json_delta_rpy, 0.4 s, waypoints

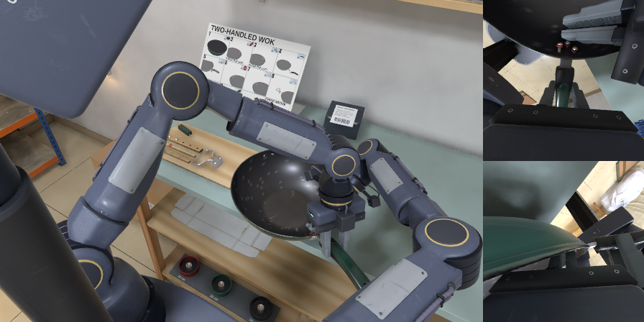R 464 -96 69, -73 30 -61, -62 -68 40, 7. L 403 -164 109, -18 -22 -96, 78 -63 0, 31. Base. Camera -63 -209 746, 63 39 -67, 52 -85 0

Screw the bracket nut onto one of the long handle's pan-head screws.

{"right": {"position": {"x": -2.9, "y": 11.1, "z": 6.6}, "rotation": {"roll": 0.2, "pitch": -0.4, "yaw": 0.0}, "grip": 0.04}, "left": {"position": {"x": 0.3, "y": 0.3, "z": 0.6}, "rotation": {"roll": 0.0, "pitch": -0.1, "yaw": 0.0}, "grip": 0.01}}
